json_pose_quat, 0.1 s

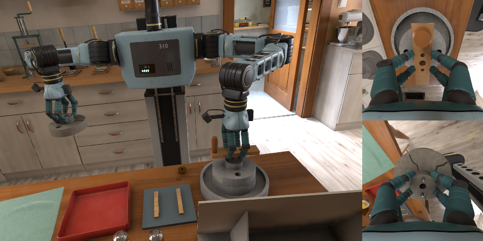R 309 -337 964, 0 0 -100, -98 18 0, 26, tips 18 -21 130, 19 22 131, -19 25 131, -19 -24 131. L 500 242 906, 0 0 -100, -100 -6 0, 28, tips 19 22 130, 19 -22 130, -19 -22 131, -19 22 130. Base. Camera 1075 114 1288, -90 -3 -43, 0 100 -7
{"right": {"position": [0.309, -0.337, 0.964], "rotation": [0.000, -0.641, 0.767, 0.000], "gripper": 0.026, "thumb": [0.018, -0.021, 0.130], "index": [0.019, 0.022, 0.131], "middle": [-0.019, 0.025, 0.131], "ring": [-0.019, -0.024, 0.131]}, "left": {"position": [0.500, 0.242, 0.906], "rotation": [0.000, -0.727, 0.687, 0.001], "gripper": 0.028, "thumb": [0.019, 0.022, 0.130], "index": [0.019, -0.022, 0.130], "middle": [-0.019, -0.022, 0.131], "ring": [-0.019, 0.022, 0.130]}, "base": [0.000, 0.000, 0.000]}

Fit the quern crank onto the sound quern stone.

{"right": {"position": [0.308, -0.336, 0.967], "gripper": 0.011, "thumb": [0.017, 0.003, 0.120], "index": [0.023, -0.018, 0.110], "middle": [-0.015, -0.016, 0.106], "ring": [-0.016, 0.019, 0.104]}, "left": {"position": [0.499, 0.243, 0.896], "rotation": [0.001, -0.727, 0.687, 0.000], "gripper": 0.013, "thumb": [0.019, 0.009, 0.126], "index": [0.019, -0.001, 0.123], "middle": [-0.019, 0.001, 0.122], "ring": [-0.019, 0.000, 0.122]}}
